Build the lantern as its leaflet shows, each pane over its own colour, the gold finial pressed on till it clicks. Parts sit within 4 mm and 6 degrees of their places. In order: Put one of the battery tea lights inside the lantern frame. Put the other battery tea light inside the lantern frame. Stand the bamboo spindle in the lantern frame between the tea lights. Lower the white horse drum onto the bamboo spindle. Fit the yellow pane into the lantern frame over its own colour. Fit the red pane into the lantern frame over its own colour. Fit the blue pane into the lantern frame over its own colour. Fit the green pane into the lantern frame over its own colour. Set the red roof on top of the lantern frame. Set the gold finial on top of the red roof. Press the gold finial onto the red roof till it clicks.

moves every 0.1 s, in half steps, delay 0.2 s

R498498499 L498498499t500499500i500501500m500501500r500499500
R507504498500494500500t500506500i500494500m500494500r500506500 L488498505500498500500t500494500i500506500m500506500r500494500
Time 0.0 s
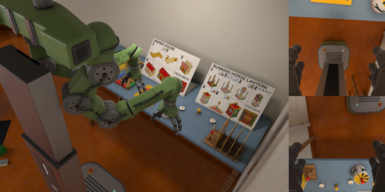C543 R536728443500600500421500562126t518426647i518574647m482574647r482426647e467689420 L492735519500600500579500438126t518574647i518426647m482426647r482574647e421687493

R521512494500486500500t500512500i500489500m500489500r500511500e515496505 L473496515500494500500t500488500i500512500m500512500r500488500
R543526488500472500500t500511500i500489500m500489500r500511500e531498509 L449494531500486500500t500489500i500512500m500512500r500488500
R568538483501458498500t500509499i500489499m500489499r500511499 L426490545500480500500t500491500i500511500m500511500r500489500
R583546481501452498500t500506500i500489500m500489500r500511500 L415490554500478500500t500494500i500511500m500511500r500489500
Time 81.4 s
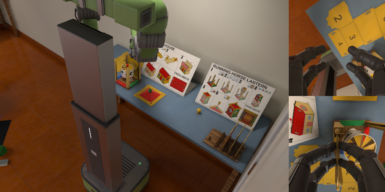C543 R493745615500600497437498422000t518494646i518508646m482507646r482494646e503673540 L413722636500600500595500532039t518528646i518473647m482473647r482527647e428680563

Rt500499500i500501500m500501500r500499500
Rt500499500i500501500m500501500r500499500
Rt500498499i500501499m500501499r500498499
Rt500498499i500502499m500502499r500498499
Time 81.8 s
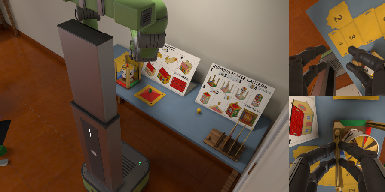C543 R493747615500600497437498422002t518492647i518510647m482509647r482492647e503673541 L413722636500600500595500532039t518528646i518473647m482473647r482527647e428680563

Rt500493500i500506500m500506500r500494500
Ri500505500
Rt500496501m500504501
R501496496i500501500m500501500
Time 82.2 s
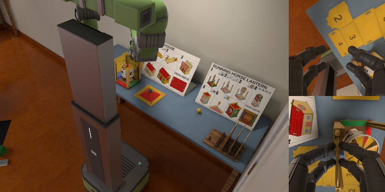C543 R493747615500600497437498422010t518488646i518513647m482513646r482488646e503673541 L413722636500600500595500532039t518528646i518473647m482473647r482527647e428680563

R501484496
R501468496
R505448491500502500500e504484493
R511436483500504500500
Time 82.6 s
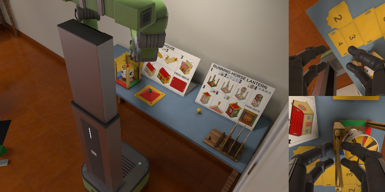C543 R493745615500600497437498422014t518485647i518515647m482515646r482485647e503672540 L413722636500600500595500532039t518528646i518473647m482473647r482527647e428680563

R529440467500508500500
R547452447500514500500
R562470433500520500500
R572486425498524499500
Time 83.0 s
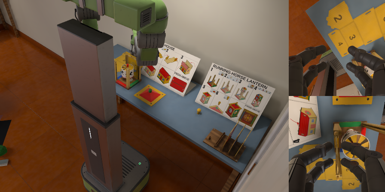C543 R497732610500600498433498426014t518485647i518515647m482515646r482485647e506673532 L413722636500600500595500532039t518528646i518473647m482473647r482527647e428680563

R576498420498524499500
R576502420498524499500
R576504420498524499500
R577504423498524499500
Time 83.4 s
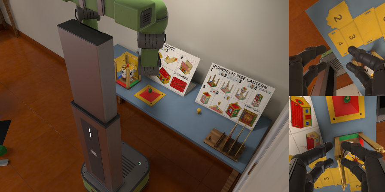C543 R513730594499600499421499438014t518485647i518515647m482515646r482485647e513679516 L413722636500600500595500532039t518528646i518473647m482473647r482527647e428680563

R579504423498524499500
R579506423498524499500
R579506423499524498500e510502445
R579504423499522498500
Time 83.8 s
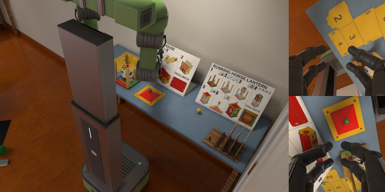C543 R527730580499600499413498452014t518485647i518515647m482515646r482485647e516681505 L413722636500600500595500532039t518528646i518473647m482473647r482527647e428680563

R580504426498522499500
R580504426498522499500
R580504426498522499500
R580504426498522499500
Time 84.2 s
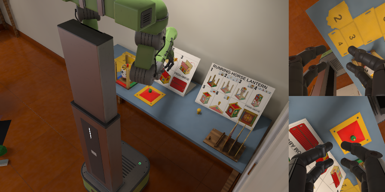C543 R547731562499600500405498470014t518485647i518515647m482515646r482485647e518682492 L413722636500600500595500532039t518528646i518473647m482473647r482527647e428680563

R581504424499522498500
R580506421501522498500
R576506420500520500500
R573504417498520499500
